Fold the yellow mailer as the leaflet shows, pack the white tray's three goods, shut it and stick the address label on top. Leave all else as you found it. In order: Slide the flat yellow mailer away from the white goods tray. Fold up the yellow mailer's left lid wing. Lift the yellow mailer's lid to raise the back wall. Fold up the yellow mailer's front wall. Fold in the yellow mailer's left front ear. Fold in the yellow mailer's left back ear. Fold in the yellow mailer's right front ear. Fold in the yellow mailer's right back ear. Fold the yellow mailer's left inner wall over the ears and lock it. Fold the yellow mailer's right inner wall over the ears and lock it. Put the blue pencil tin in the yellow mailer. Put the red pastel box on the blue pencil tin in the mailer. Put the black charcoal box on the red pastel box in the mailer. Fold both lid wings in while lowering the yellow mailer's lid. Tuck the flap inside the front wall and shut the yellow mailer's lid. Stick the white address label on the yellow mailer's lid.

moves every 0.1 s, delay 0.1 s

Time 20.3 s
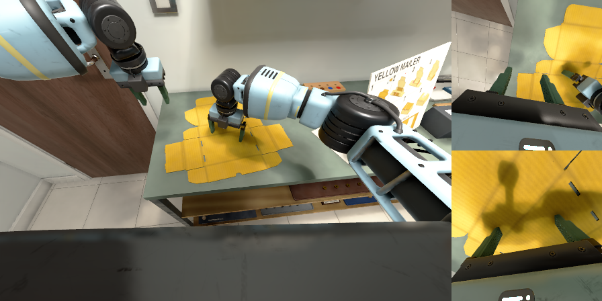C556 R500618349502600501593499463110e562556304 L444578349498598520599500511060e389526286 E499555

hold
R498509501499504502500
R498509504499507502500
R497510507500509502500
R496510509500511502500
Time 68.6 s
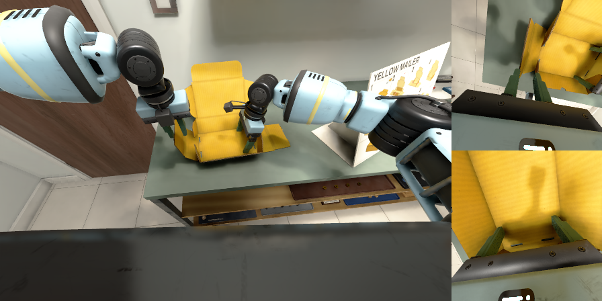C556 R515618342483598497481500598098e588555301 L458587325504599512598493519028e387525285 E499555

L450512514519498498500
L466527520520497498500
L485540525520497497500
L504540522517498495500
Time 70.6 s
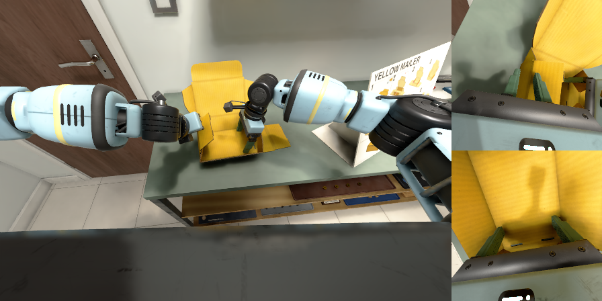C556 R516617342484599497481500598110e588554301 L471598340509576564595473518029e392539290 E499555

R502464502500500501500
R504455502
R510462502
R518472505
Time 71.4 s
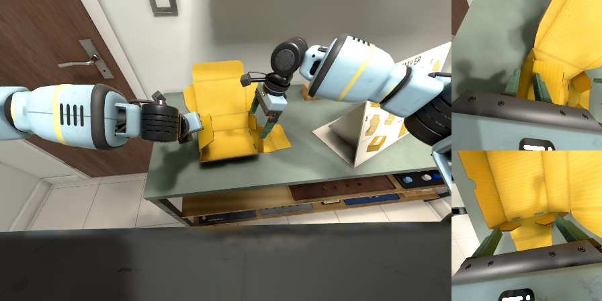C556 R528597345483598497481500598110e597544298 L470599340509576564595474518028e392539290 E499555

R500501500
hold
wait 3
R500500499
hold
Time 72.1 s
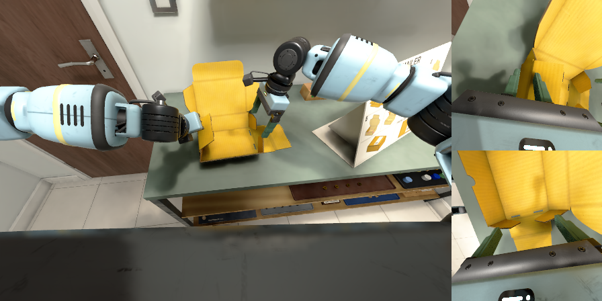C556 R528597345483598496481500598110e597544298 L470599340509576564595474518028e392539290 E499555

hold
hold
R501508500
R501516500500501500500
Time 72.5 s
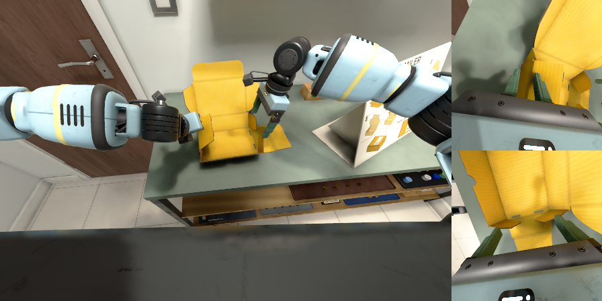C556 R528598344483598497481500598110e597544297 L470599340509576564595474518028e392539290 E499555

R501518500
R501514500
R500512499
R500512499
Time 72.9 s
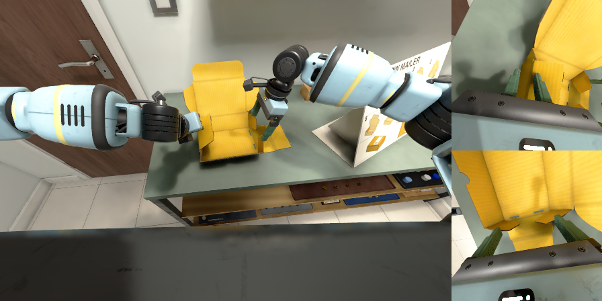C556 R529601345482598497482499598109e598546298 L470599341509576564595474518028e392539290 E499555

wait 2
R499516498499500499460
R498519497499500499460
R497522496499500500460
R498523496499500500460
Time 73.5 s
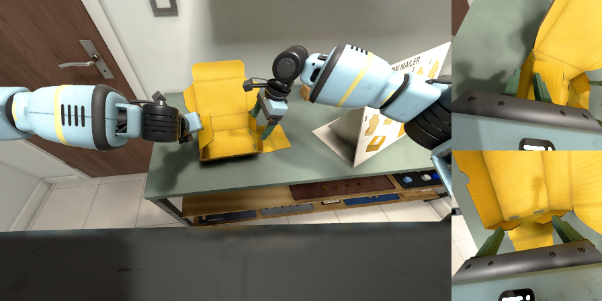C556 R528602345482598498482499598084e598547298 L470599341509576565595474518028e392539290 E499555

R499522497499500499460
R500520497499500499473
hold
hold
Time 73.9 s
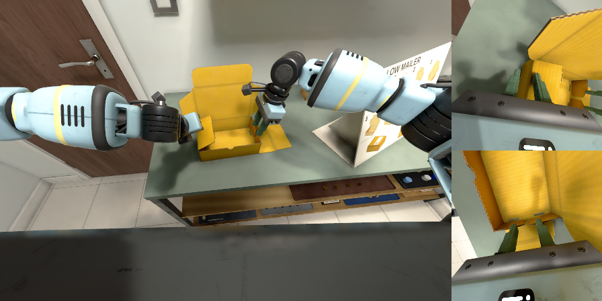C556 R528604345481598499483498598033e598548297 L470599340508576564595474519028e392539290 E499555

R501514497
hold
hold
hold
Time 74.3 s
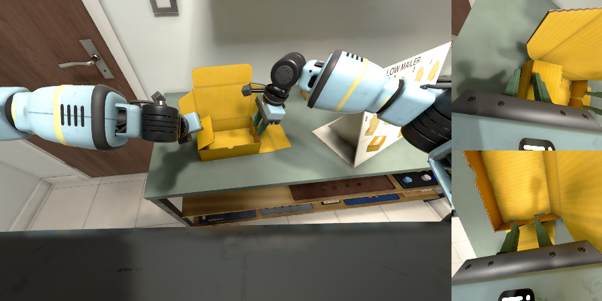C556 R528605345481598499483498598033e598548297 L470599340508576564595474519027e392539290 E499555

hold
hold
hold
hold
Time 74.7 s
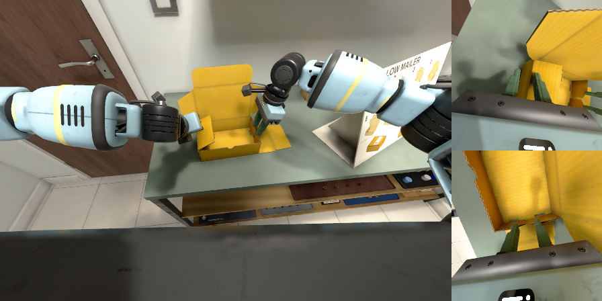C556 R528605345481598499482498598033e598548297 L470599340508576564595474519027e392539290 E499555

hold
hold
L509506503502501502500
R502513498 L513512504504500504500e519504511
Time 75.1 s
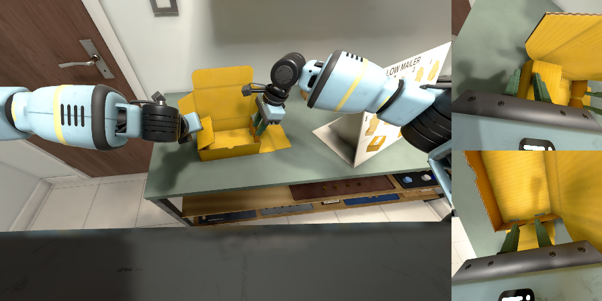C556 R528605344481598498482498598032e598548297 L470599340508576564595474519027e393539291 E499555

L513518504504500508500
L509522503502500513500
L503525501499499515500
L502522501498500515500
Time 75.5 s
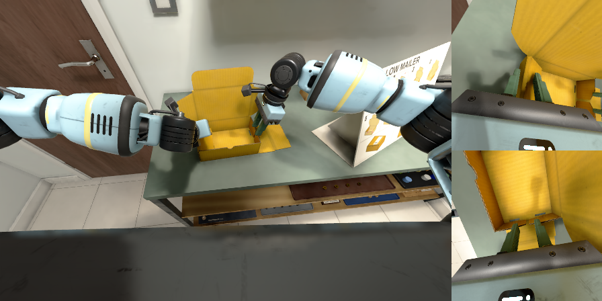C556 R527605344481598498482499598032e598548298 L474605341497573569598487518029e404542296 E499555

L499517501497500516500
L495513501496500516500e522498507
L495512500497500511500e517498505
L497512501499500506500
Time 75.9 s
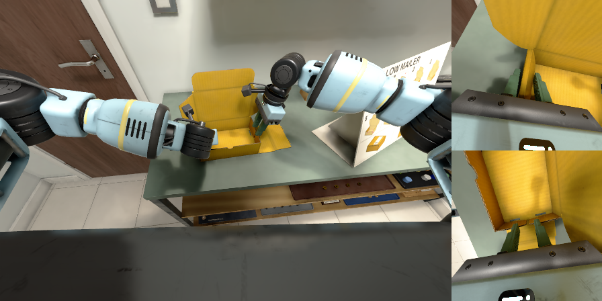C556 R528605344481598497482500598031e598549298 L473612341481573566598509518029e413542300 E499555

L498509501
hold
hold
L499505502500500500480
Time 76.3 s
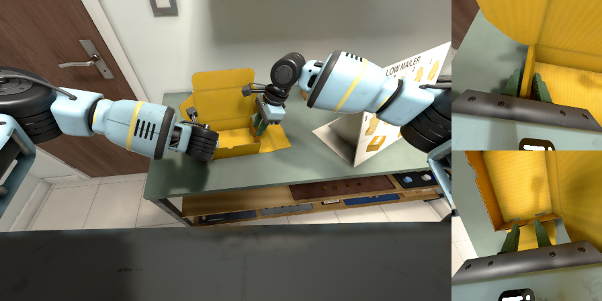C556 R528605344482598497482499598031e598548298 L473613341479573565598512517029e414542300 E499555

hold
hold
hold
L501504502501500501500
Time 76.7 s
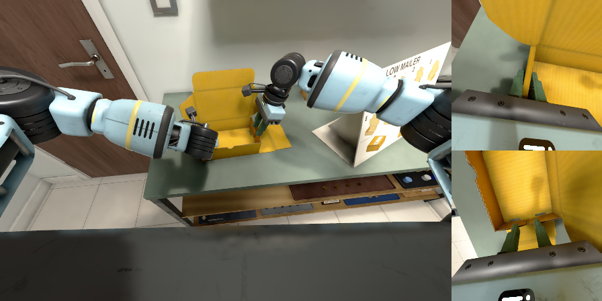C556 R528605344482598497483499598031e598548298 L473613341480574565598511517014e413542300 E499555

hold
L501504502501499502494
hold
hold
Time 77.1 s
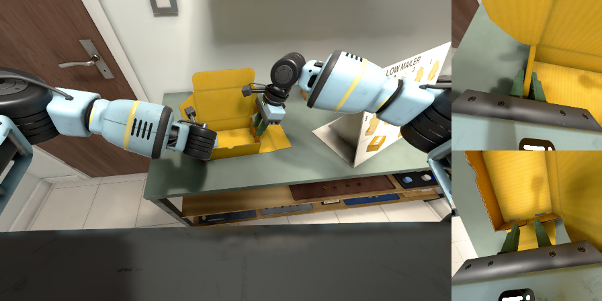C556 R528605344482598497483499598031e598548298 L473613341481574565598510517013e413542300 E499555

hold
hold
L500509502
L499514502
L499519502
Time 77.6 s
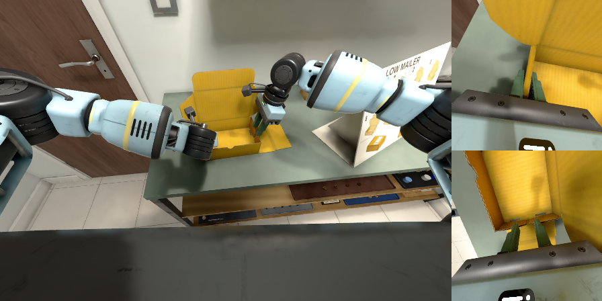C556 R528605345482598498483499598031e598549298 L473613341482574565598509517013e413543300 E499555

L498523502
L498524502
hold
hold
L498525502
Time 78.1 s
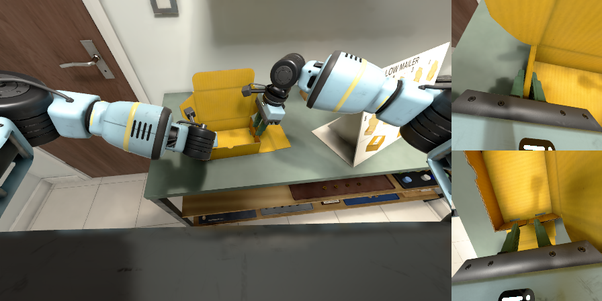C556 R528605345482598498483499598031e598549298 L473614342482574565598509517013e412543300 E499555

L498527502
R500502504500500500500 L500502503500500500500
hold
R501503503500500500500 L500502504501500502504
hold
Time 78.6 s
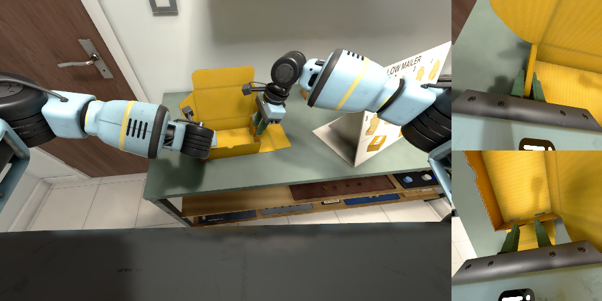C556 R528604344481598498483499598031e598548297 L473613341484575564598506517011e411543298 E499555

hold
hold
L499504502502500504500
L499506502502500505500
L498509502503499506500
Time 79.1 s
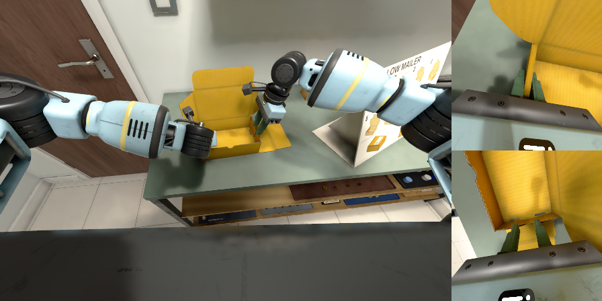C556 R528604345481598498483499598031e598548297 L473614341484575564598507517012e411544299 E499555

L497512503503499507500
L497514503503499508500
L496516503504498508500
L496517503
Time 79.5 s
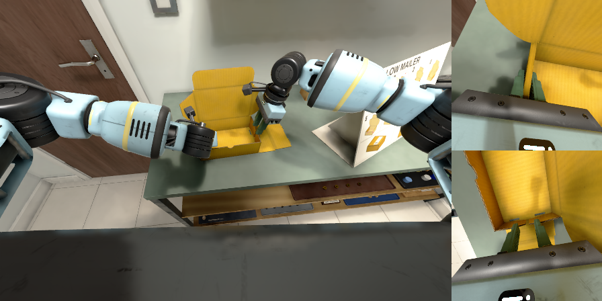C556 R528604345481598499483498598031e598548298 L473614342483575564598510515013e412544299 E499555

hold
hold
L496518503
L496519503
L496521503
L496522503e516510504
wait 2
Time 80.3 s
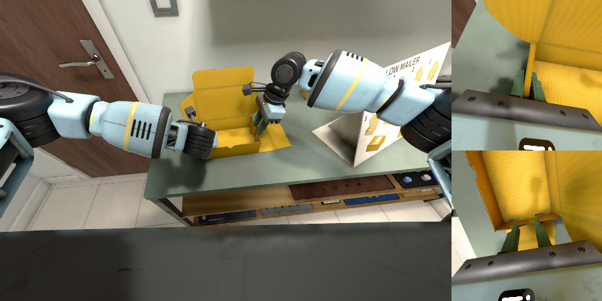C556 R528604345481598499483498598031e598549298 L473614342482574565598510515013e412543300 E499555

L496522503503497506507
hold
hold
hold
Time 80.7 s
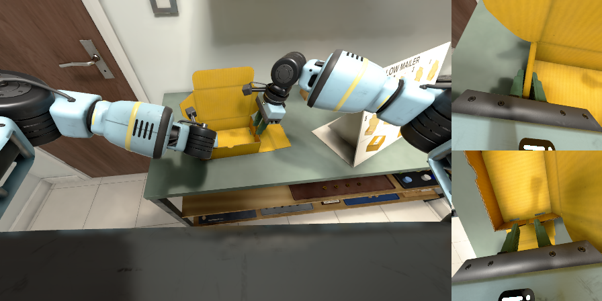C556 R528604345481598499483498598031e598548298 L473614342481574564598511516014e413543300 E499555

hold
hold
R500490500 L497518503
R503478499499503499500 L497516503
R516479497498515498500
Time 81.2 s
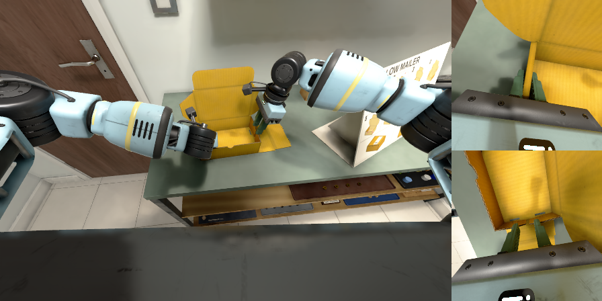C556 R528601345482598498483499599032e598546298 L473614342481574564598511516014e413543300 E499555

R527490495497524498500
R521498497498518498500
R508500500
R500502502499501500500
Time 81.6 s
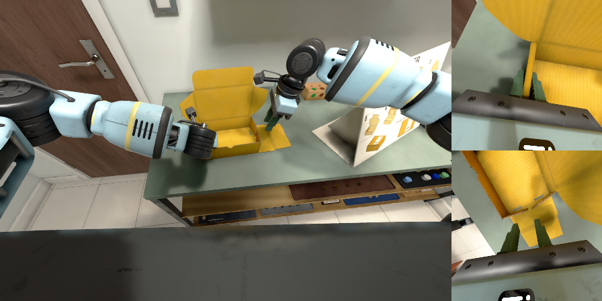C556 R536597343484599501508501600032e604545294 L473614342481574564598511516014e412543300 E499555

hold
R502502501499502500528
R514502498498514499500e510495494
R526503496497527497500
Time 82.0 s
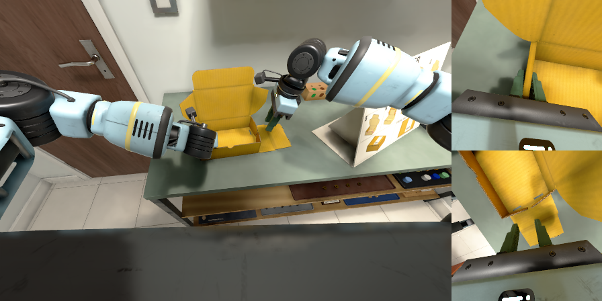C556 R537597342484599500512502599047e607544293 L473614342481574564598511516014e413543300 E499555

R528504497496533497500
R523505499495535498500
R518505501495535498500
R516505503495535498500e504497497
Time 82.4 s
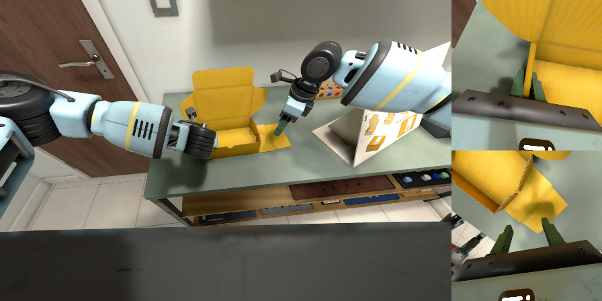C556 R548598340488599502559505581060e613544289 L473615342481574564598511516014e413543300 E499555

R514506503494534498500e504497497
R514508503494534498500e504500497
R514516502494534498500e504505497
R512521503496531498500e503507497
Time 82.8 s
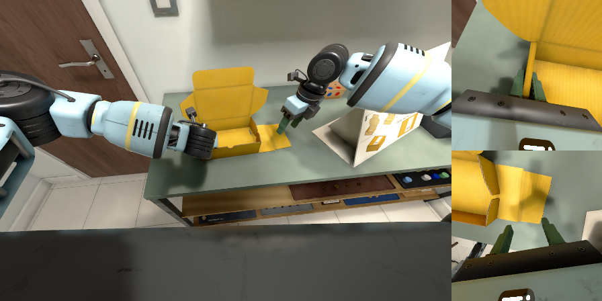C556 R554600340492600500591507541060e614544288 L473614342481574564598511516014e413543300 E499555

R508529503497520499500e500511499
R503533503e499513500
R500533501
R499527501500500500500
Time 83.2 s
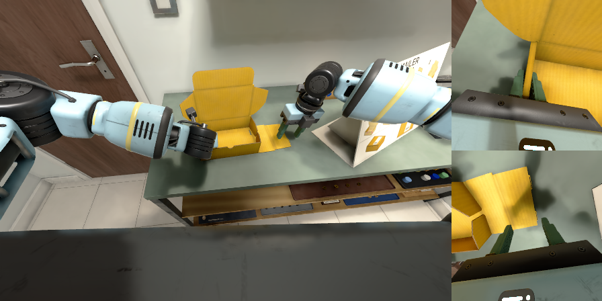C556 R557612341493600498598507518060e614549288 L473614342481574564598511516014e413543300 E499555

R500520502
R501515502
hold
R500510502
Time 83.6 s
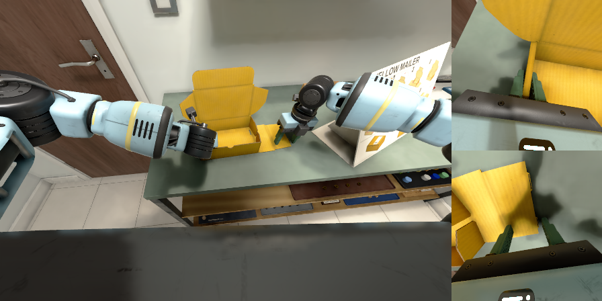C556 R557618341494600499598506517059e613551288 L473615342481574564598511516014e413543300 E499555

hold
hold
R496509502
R492508501
